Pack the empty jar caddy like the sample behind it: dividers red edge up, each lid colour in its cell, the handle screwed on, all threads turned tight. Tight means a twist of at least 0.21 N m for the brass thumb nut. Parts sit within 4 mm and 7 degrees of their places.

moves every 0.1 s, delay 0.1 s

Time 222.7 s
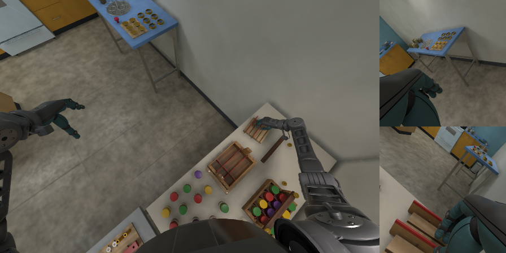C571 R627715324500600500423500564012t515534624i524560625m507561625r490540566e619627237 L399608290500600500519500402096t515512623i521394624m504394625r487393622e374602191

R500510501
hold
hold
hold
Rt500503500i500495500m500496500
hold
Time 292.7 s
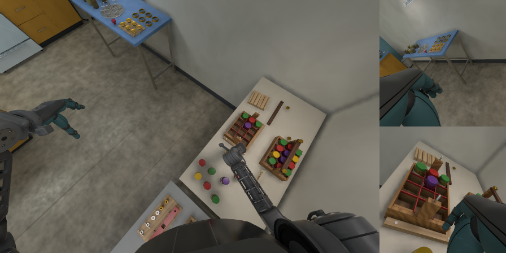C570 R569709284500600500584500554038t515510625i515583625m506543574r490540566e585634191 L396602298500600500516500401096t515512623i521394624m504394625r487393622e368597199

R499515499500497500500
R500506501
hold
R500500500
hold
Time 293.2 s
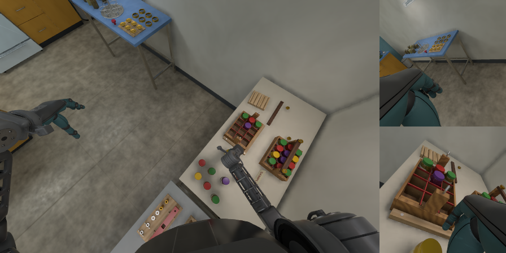C570 R569713284500600500582500557038t515510625i515583625m506543574r490540566e585634191 L396602298500600500516500401096t515512623i521394624m504394625r487393622e368597199

hold
R500509500
R499517500499501501500
R499519501
R499516501e499503507
R500511500
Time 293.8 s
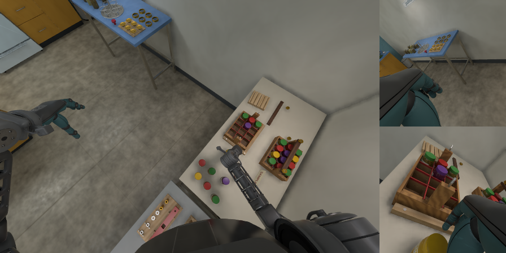C570 R569719284499600499583501556038t515510625i515583625m506543574r490540566e583635193 L396602298500600500516500401096t515512623i521394624m504394625r487393622e368597199

hold
hold
hold
Rt500504500i500495500
hold
Rt500504500i500495500
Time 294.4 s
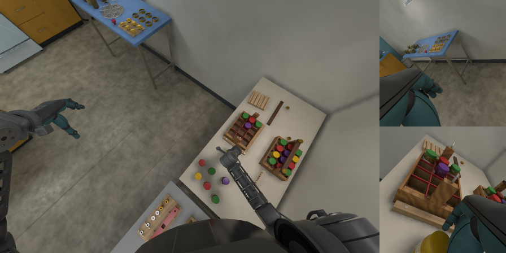C570 R569721284499600499583501556035t515512625i515581625m506543574r490540566e584635194 L396602298500600500516500401096t515512623i521394624m504394625r487393622e368597199

Rt500504500i500495500
Ri500495500
Rt500504500i500495500
Rt500504500i500495500
Rt500505500i500495500
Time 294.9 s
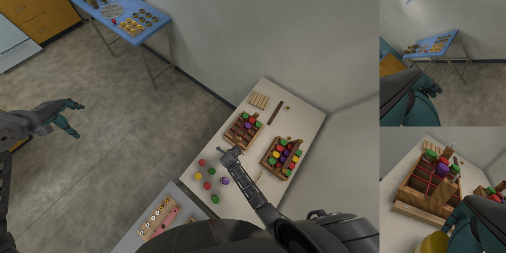C570 R569721284499600499583501556027t515517625i515574626m506543574r490540566e584635194 L396602298500600500516500401096t515512623i521394624m504394625r487393622e368597199

Rt500504499
Rt501514497i502487497m500500498r500500498
Rt502523495i503477494m500500497r500500497
Rt502526494i503474492m500500497
R500498500t502527493i503474492m500500497r500500497
R500490500m500500497r500500497
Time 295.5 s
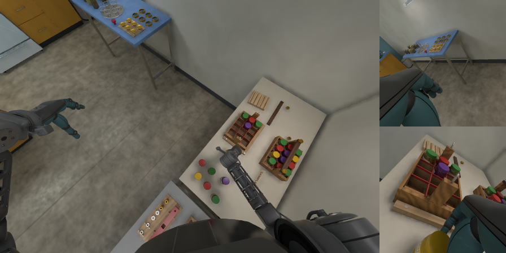C570 R569721284499600499583501556024t515518624i515571625m506543571r490540563e584635194 L396602298500600500516500401096t515512623i521394624m504394625r487393622e368597199

R500479500m500500497
R500466501m500500497r500500497
R501455500
R503449501500503499500i504474492m500500497r500501497e507494492
R506448504500506499500e504497497
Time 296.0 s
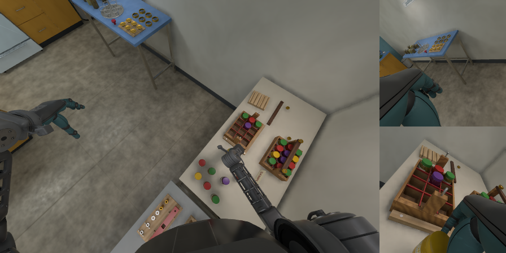C570 R569707284499600500583501556024t515519624i515571625m506543567r490540559e585633190 L396602298500600500516500401096t515512623i521394624m504394625r487393622e368597199

R512451510500507500500e501501503
R519455516500508500500m500501498r500501499e500504510
R528463523500509500500e500507518
R533472528500510500500e501508525
R538482531500510500500m500501499r500501499e503508529
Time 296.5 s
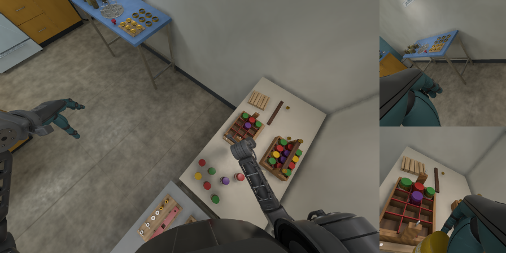C570 R577683291500600500590500544024t515519624i515571625m506544563r490542556e587634193 L396602298500600500516500401096t515512623i521394624m504394625r487393622e368597199

R540489532500509500500e504506532
R541495533500508500500e505505532
R541499533500507500500e506503533
R541503534500508499500e506502535
R540507533500509499500e505500536
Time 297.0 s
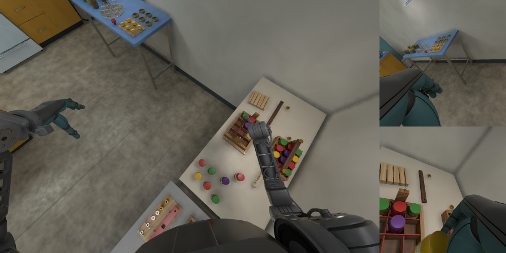C570 R599678308499600500596501529024t515519624i515571625m506545563r490543556e589637210 L396602298500600500516500401096t515512623i521394624m504394625r487393622e368597199

R539514532501509500500
R536522529501509500500
R527530523500508500500
R518534516500507499500
R509530508501505499500
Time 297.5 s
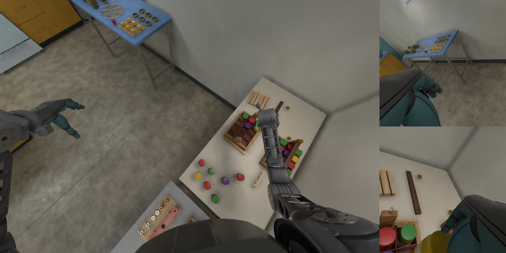C570 R618688323499600500599501513024t515519624i515571625m506545563r490543556e590637228 L396602298500600500516500401096t515512623i521394624m504394625r487393622e368597199

R503522502501503500500
R500512500
hold
hold
hold
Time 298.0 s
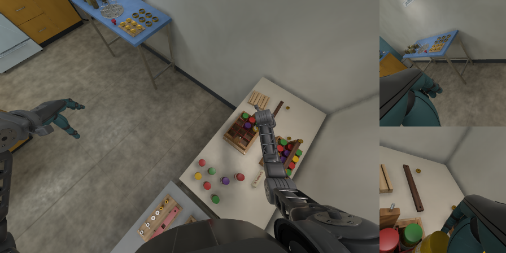C570 R621698325500600500600500508024t515519624i515571625m506545563r490543556e588637232 L396602298500600500516500401096t515512623i521394624m504394625r487393622e368597199

R499507500500500499500
R498515500499500498500
R497520500
R499521500
R500520500
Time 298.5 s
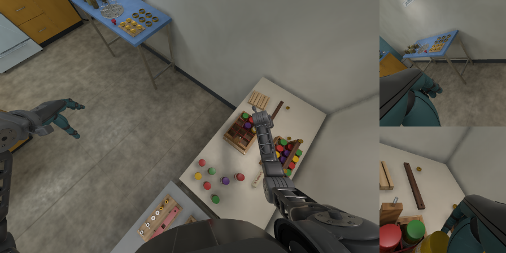C570 R620703325501600499600499508024t515519624i515571625m506545563r490543556e587637234 L396602298500600500516500401096t515512623i521394624m504394625r487393622e368597199

R500517500
R500518501
R500522500
R500522500
R499518501
